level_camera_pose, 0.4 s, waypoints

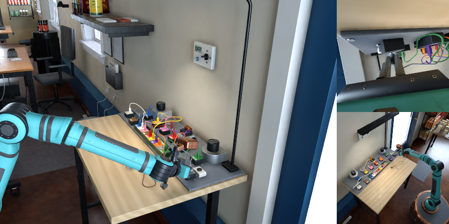R 106 742 1153, 55 44 71, -79 1 61, 12. Camera 802, 1 38 93, 100 -2 0
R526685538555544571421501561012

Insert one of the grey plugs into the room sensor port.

R526686538555545570421500561000
